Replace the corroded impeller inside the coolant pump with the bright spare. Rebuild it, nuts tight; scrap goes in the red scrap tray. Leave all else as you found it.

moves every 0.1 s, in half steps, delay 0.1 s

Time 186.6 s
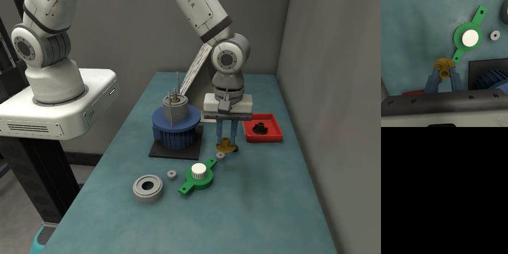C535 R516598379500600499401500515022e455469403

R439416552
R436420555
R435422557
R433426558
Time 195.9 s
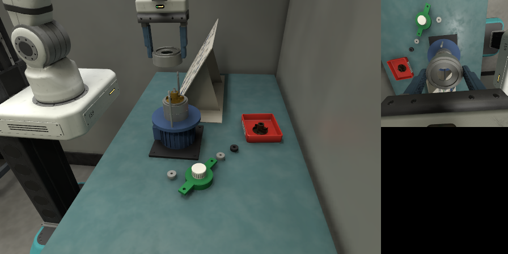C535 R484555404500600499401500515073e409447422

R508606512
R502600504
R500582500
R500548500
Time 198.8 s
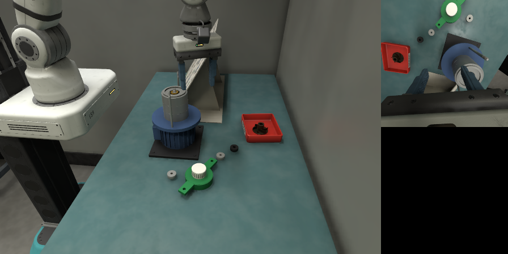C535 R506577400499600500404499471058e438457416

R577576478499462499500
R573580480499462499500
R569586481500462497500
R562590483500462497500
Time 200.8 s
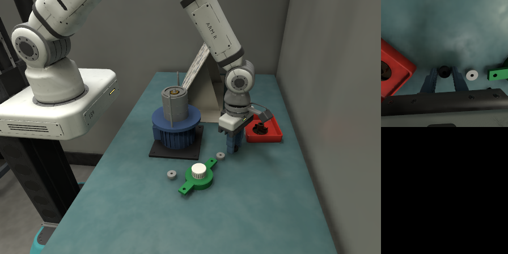C535 R528622393500600500433500426031e474489407

R500500500500500500469
hold
hold
hold
hold
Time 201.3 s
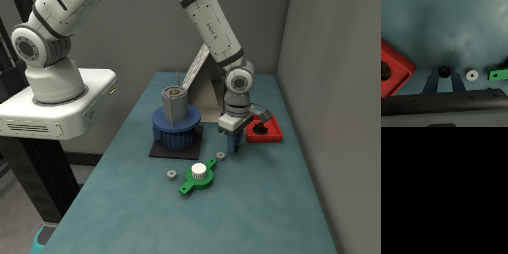C535 R528622393500600500433500426024e474489407

hold
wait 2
R500470500
R497438500
R493410502500496500500
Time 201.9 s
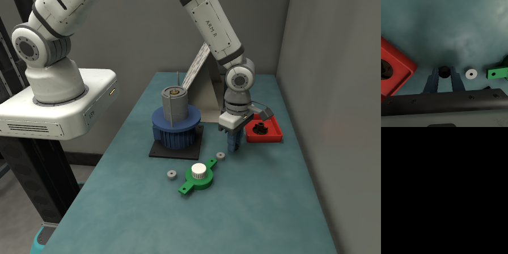C535 R528617393500600500433500426024e472485407

R483402504500492500500
R471400508500490500500
R455404513500488500500
R443410518501488501500
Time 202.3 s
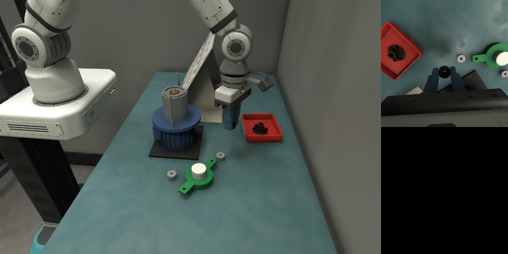C535 R523597395501600500438500421024e459471410

R433418520500488503500
R424426520500488503500
R420432522500488500500
R416438524500488500500
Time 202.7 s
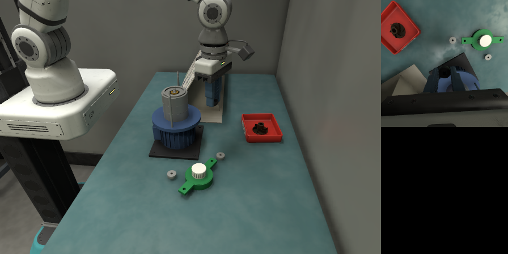C535 R508581399501600500445500416024e442459415

R413444527501488501500
R411454527500490503500
R415466525500490503500
R436488520500490500500
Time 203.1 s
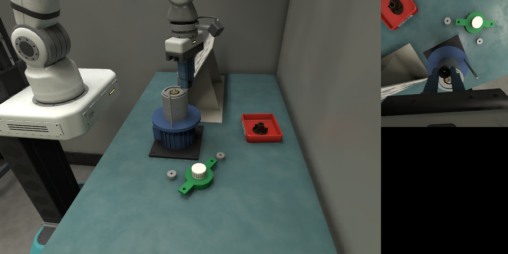C535 R491572405500600500452500412024e423450420

R462508512500490500500
R485514505
hold
hold
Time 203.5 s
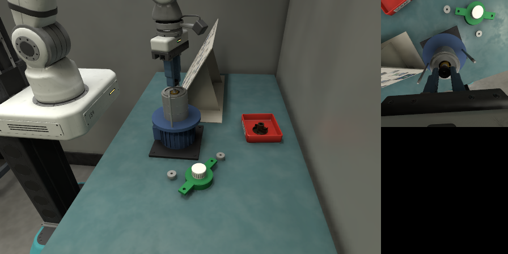C535 R486573407500600500456500410024e420449420

hold
R501516499
R501530499
R500526500
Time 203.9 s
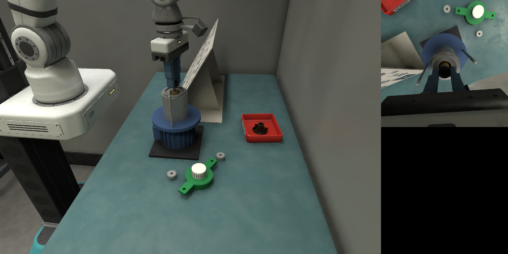C535 R486576406500600500456500410024e422450420

R500510500
hold
R500502500500498500500
hold
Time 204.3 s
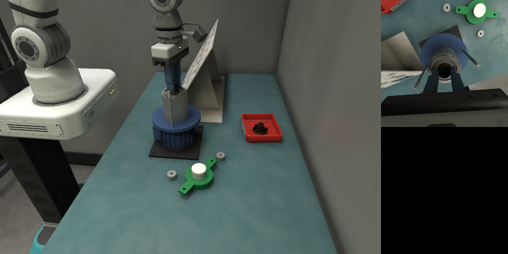C535 R485577406500600500456500410024e423450420

hold
R501502499500546500500
R501502499500592500500
R501502499500616500500
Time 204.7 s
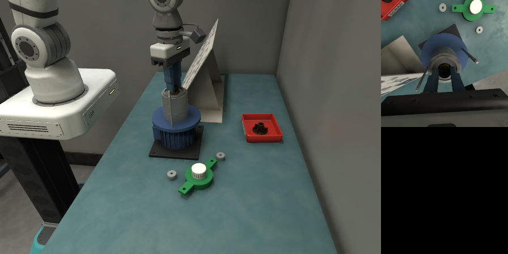C535 R485577406500600500432500427024e423450420

R501502499500618500500
R501502499500620500500
R501502499501620499500
R501502499501618499500
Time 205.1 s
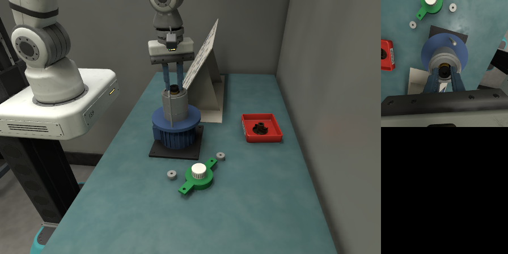C535 R486577406500600500400500501024e423450420

R501502499500618500500
R501502499500620500500
R500502500500620500500
R500502500500618500500
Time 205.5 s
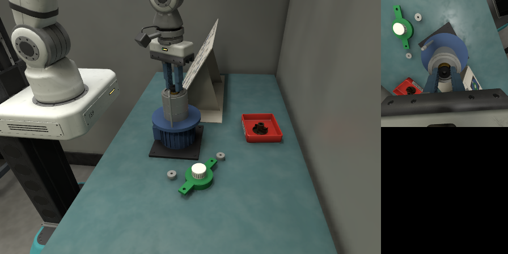C535 R486577406500600500434500575024e423450420

R500502500500618500500
R500502500500618500500
R500502500500618500500
R500502500501620499500
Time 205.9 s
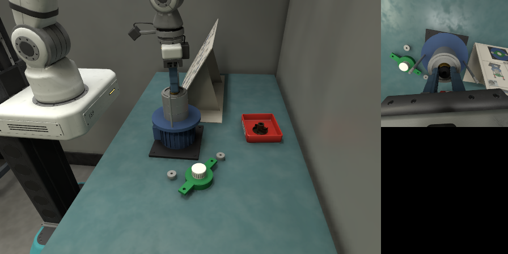C535 R486577406500600500510500600024e423451420

R500502500501620499500
R500502500500618500500
R500502500500618500500
R500502500500618500500
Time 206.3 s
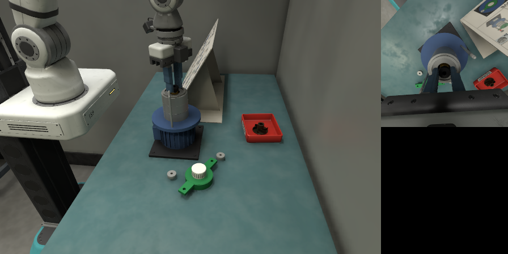C535 R486577406500600500580500560024e423450420

R500502500500620500500
R500502500501620499500
R500502500501618499500
R500502500500618500500
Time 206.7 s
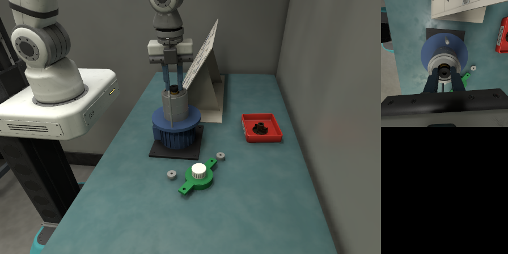C535 R485577406500600500598500481024e423450420

R500502500500618500500
R500502500501620499500
R500502500501620499500
R500502500500618500500
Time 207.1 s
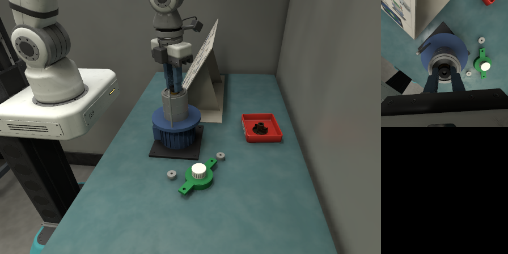C535 R485577406500600500552500415024e423450420

R500502500500610500510
R500502500500572500508
R501502499500532500500
hold
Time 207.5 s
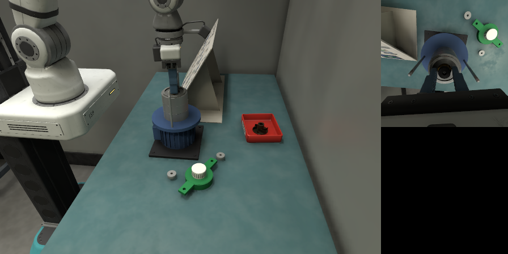C535 R486578406500600500502500400032e424451420

hold
hold
R499500501500452500500
R499498501500406500500
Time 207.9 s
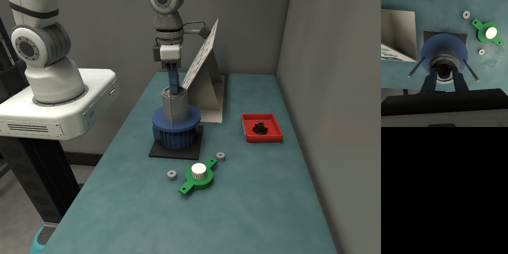C535 R486578406500600500512500401032e424451420

R500498500500384500500
R500500500500384500500
R500500500500382500500
R500500500500382500500
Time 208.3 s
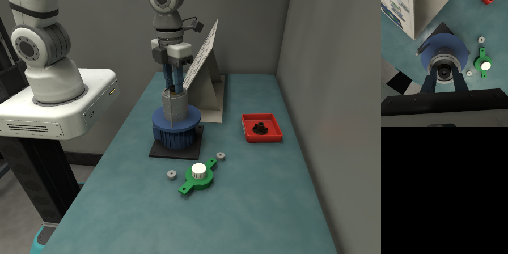C535 R486577406500600500581500442032e423451420

R500498500500382500500
R500500500500384500500
R500500500500382500500
R500500500500382500500
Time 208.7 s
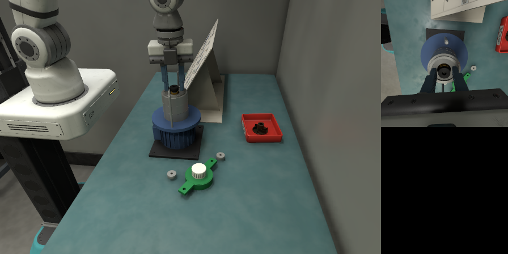C535 R486577406500600500598500521032e423451420

R500498500500382500500
R500498500500384500500
R500500500499384499500
R500500500497382500500
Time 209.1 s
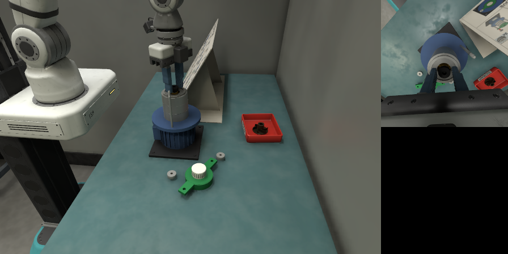C535 R486577406500600500551499586032e423450420

R500500500499382501500
R500498500500382500500
R499500499500382500500
R499498499500382500500
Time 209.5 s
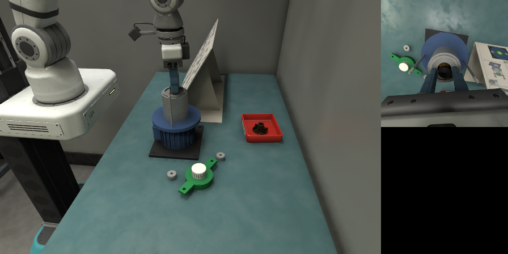C535 R486577406500600500470500595032e423450420

R500500500499382501500
R500500500500384500500
R499500501500384500500
R500498500500382500500
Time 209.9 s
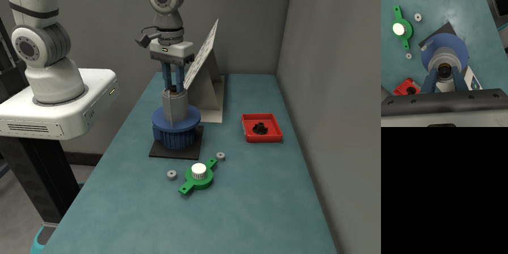C535 R485577406500600500409500542032e423450420

R500498500499382499500
R500500500500382500500
R500500500500382500500
R500500500500390500500
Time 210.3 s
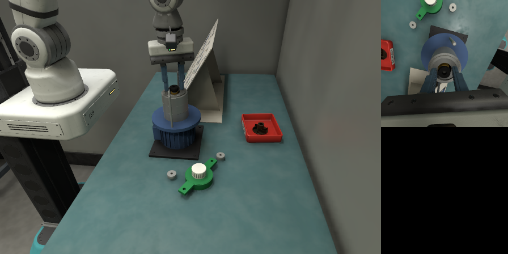C535 R486577406500600500408500461032e423450420

R500500500500430500500
R500498500500472500500
hold
R500500500500500500469
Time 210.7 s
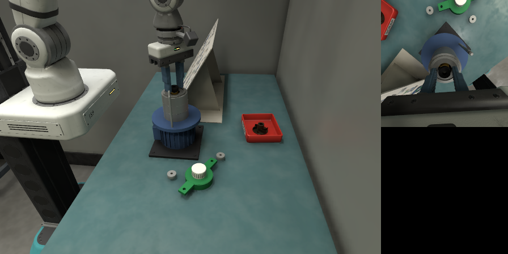C535 R486577406500600500425500434032e423450420

hold
hold
hold
hold
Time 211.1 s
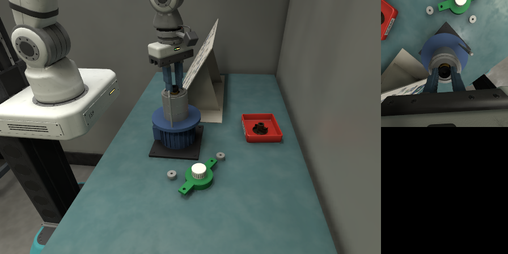C535 R486577406500600500425500434024e423450420

hold
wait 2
R500500500500546500500
R500500500500592500500
R500500500500616500500
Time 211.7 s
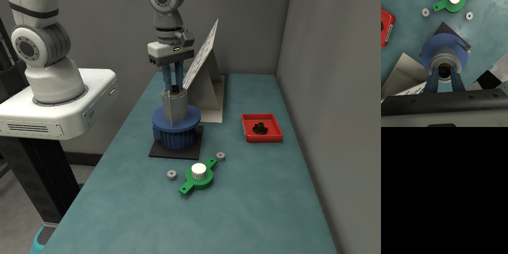C535 R486577406500600500408500460024e423450420

R500500500500618500500
R500500500500618500500
R500500500500618500500
R500500500500618500500
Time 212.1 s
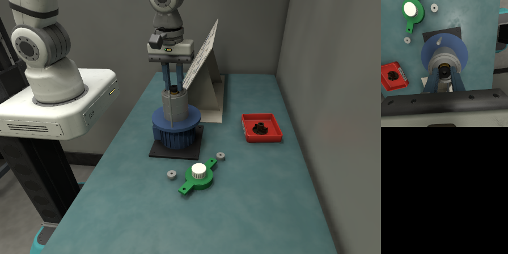C535 R485577406500600500409500541024e423450420

R500500500500618500500
R500500500500616500500
R500500500500616500500
R500500500500618500500
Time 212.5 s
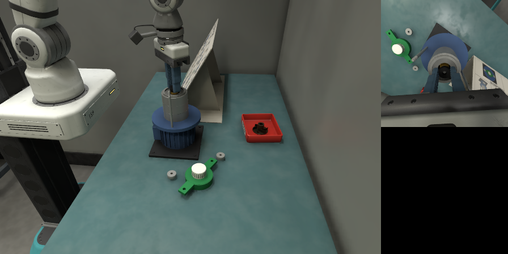C535 R485577406500600500468500595024e423450420

R500500500500618500500
R500500500500618500500
R500500500500618500500
R500500500500618500500
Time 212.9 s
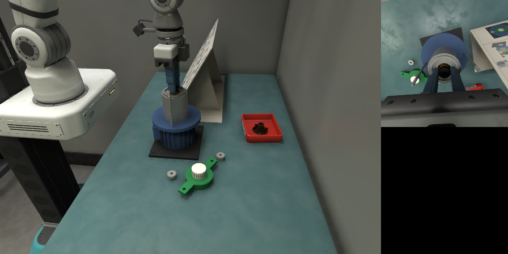C535 R485577406500600500549500587024e423450420

R501500499500618500500
R501500499500618500500
R501500499500618500500
R501500499500618500500
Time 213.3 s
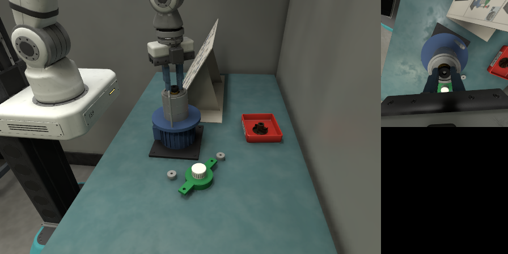C535 R485577406500600500598500522024e423451420

R501500499500618500500
R500500500499616499500
R500500500499616499500
R500500500500618500500
